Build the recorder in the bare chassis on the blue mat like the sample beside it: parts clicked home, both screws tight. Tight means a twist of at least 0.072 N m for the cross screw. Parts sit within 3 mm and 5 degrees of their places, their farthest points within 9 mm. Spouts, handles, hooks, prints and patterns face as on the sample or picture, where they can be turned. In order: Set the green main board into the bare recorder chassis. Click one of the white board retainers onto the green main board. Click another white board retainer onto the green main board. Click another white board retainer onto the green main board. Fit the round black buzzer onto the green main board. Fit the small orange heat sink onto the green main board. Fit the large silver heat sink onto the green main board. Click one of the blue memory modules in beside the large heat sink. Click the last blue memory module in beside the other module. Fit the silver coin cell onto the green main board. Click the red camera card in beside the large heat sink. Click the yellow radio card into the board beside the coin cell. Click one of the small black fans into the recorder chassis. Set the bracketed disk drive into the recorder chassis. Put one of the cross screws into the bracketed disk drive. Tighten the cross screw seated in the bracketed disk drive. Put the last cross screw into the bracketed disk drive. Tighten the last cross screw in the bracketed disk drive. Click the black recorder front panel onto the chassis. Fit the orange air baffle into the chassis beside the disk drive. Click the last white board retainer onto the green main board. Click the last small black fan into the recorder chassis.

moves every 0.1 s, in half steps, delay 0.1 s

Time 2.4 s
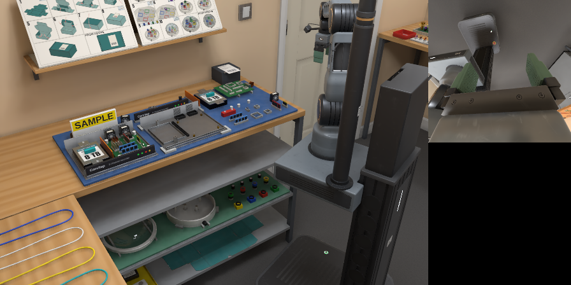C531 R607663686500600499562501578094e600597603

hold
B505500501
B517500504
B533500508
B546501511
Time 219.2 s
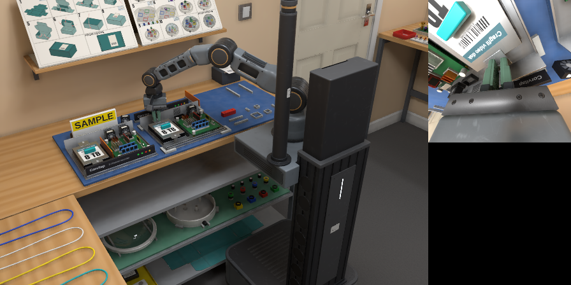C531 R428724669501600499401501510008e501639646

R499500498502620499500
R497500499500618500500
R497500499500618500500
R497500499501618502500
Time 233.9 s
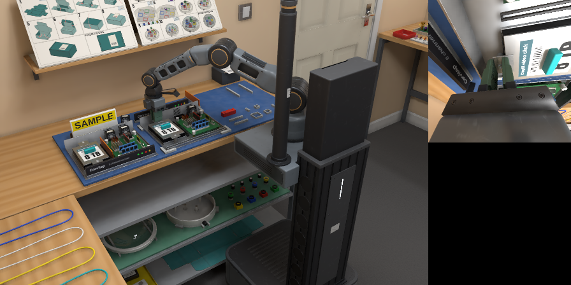C531 R427724668501600500575499434013e501639646

R500500500500380500500
R500500500498382501500
R500500500497382499500
R500500500500380500500
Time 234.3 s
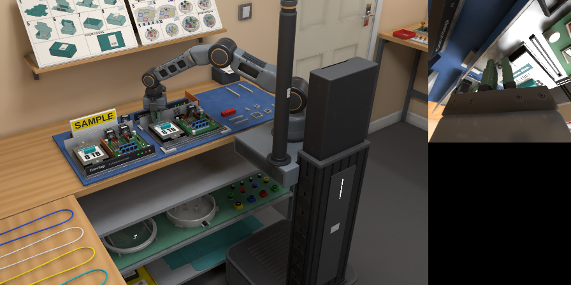C531 R427724668501600499598499517013e501639646

R500500500500380500500
R500498500500382500500
R501500502500382500500
R500500500500382500500
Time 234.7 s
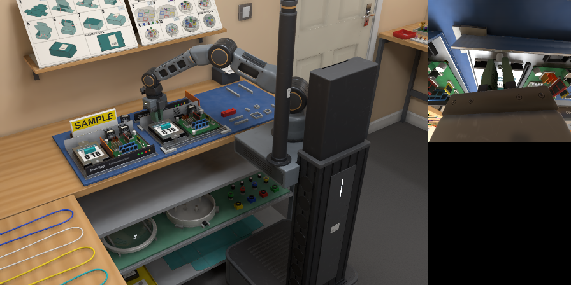C531 R427724668501600500548500588013e501639646

R500500500500382500500
R500500500500382500500
R500500500500382500500
R500500500500380500500
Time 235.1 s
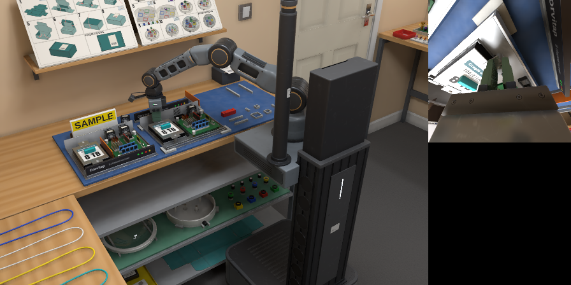C531 R427724668501600500461501592013e501639646

R500500500499380498500
R500500500499382498500
R500500500498382501500
R500498500498380501500
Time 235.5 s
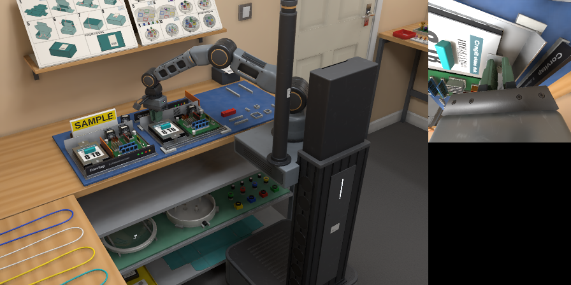C531 R427724668502600500404502527013e501639646

R501498502500380500500
R500500500500382500500
R500500500498382501500
R500500500498390501494
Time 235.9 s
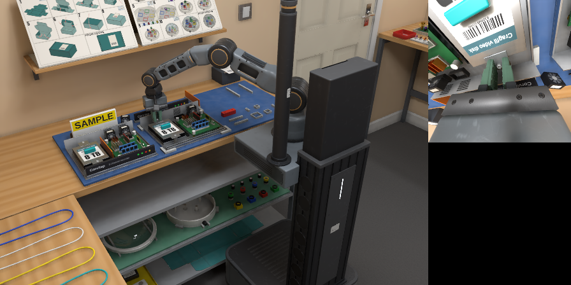C531 R427724668502600500419501442013e501639646

R501500502500432500500
R500500500500476500500
R500500500500496500500
hold
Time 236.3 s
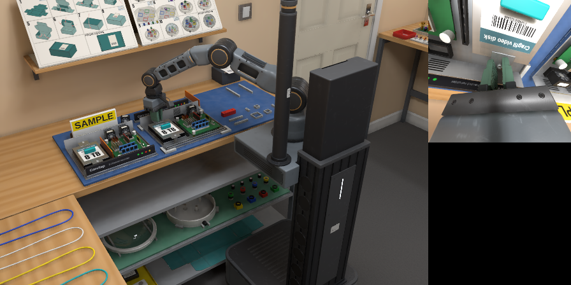C531 R427724668502600499450500414009e501639646

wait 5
R502502499
hold
hold
R502502499500550500500
R503502501500600500500
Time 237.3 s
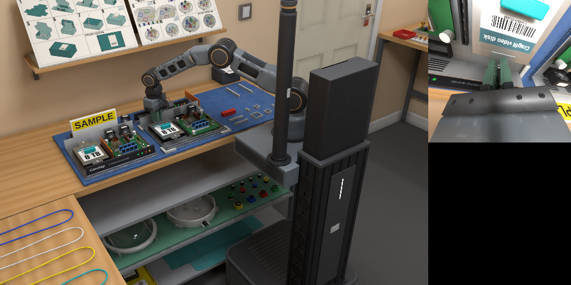C531 R427724668501600500446500416008e501639646

R502502499500618500500
R500502500500620500500
R500502500500620500500
R500502500502618499500
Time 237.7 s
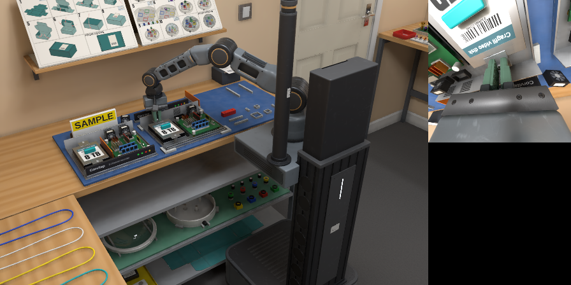C531 R428724669501600500401501488008e501639646

R500502500499620498500
R499502498500620500500
R497502499500620500500
R497502499500618500500
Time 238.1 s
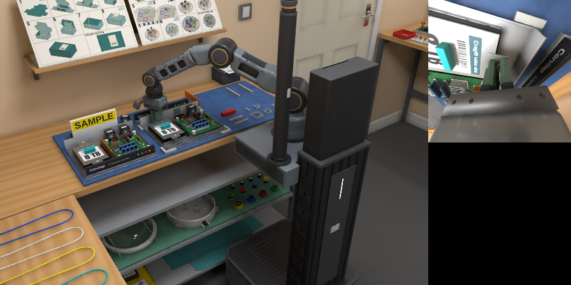C531 R428724669501600500429501570008e501639646

R497502499500618500500
R498502501500620500500
R498502501500620500500
R497502502502620499500
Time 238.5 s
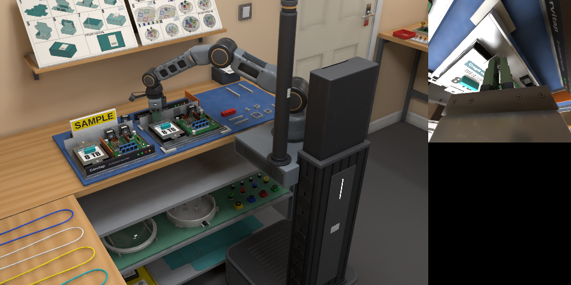C531 R428724668502600499510501600008e501639646

R497502502502620499500
R497502502501618502500
R497502502501618502500
R498502501503620501500
